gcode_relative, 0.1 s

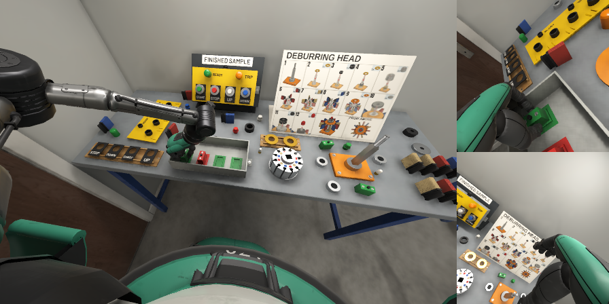R 421 -248 495, 0 0 -100, 100 0 0, 96, tips 15 -12 123, 21 106 124, 4 106 125, -13 107 122, -28 104 102. L 406 223 26, -3 2 -100, -4 -100 -2, 5, tips 15 -34 123, 16 -62 125, 7 -45 63, -10 -43 56, -22 -42 51. Base. Head 9 49. Camera 110 10 488, 58 10 -81, 15 -99 -1

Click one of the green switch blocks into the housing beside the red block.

T2 G91 G1 X0.0 Y0.2 Z4.6 A0.0 B0.0 C0.0 S0.0
T2 M100 (thumb) 0.3 0.9 1.0
T2 M100 (index) 0.7 -1.3 1.3
